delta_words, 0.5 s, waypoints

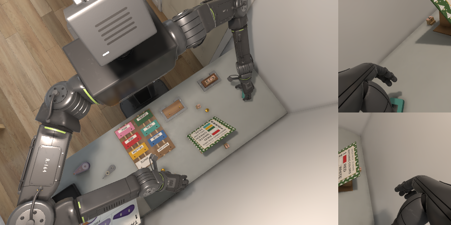R 24 819 -140, 0 100 0, 98 0 -22, 81, tips 13 -10 103, 18 89 104, 3 90 105, -11 90 102, -24 88 86. L 418 1086 270, 0 100 -1, -56 1 83, 69, tips 13 1 105, 20 -80 105, 5 -80 105, -8 -34 56, -17 -33 50. Base. Camera 1162, 1 99 14, 100 -1 0

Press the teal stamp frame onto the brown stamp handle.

R right 0t500500500r500500500 L right 45 down 16 away 24 tipaway 1 ccw 37 close 1t500500500i500500500m500500500l500500500 B500500500
